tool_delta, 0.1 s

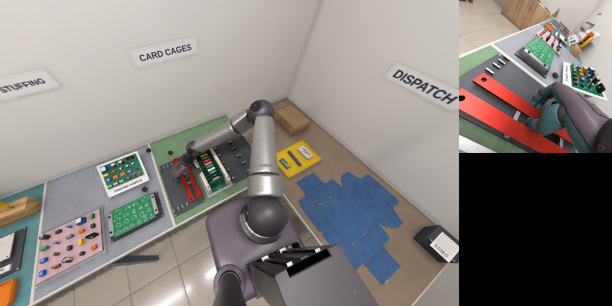R -260 804 350, 0 100 0, -88 0 -48, 22, tips 15 28 125, 24 65 126, 6 65 126, -10 40 66, -22 39 59. Base. Camera 823, 0 84 55, 100 0 0

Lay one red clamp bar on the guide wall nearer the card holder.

R500500499500500500483t502517494i499493497m500493497r500500497l501501498
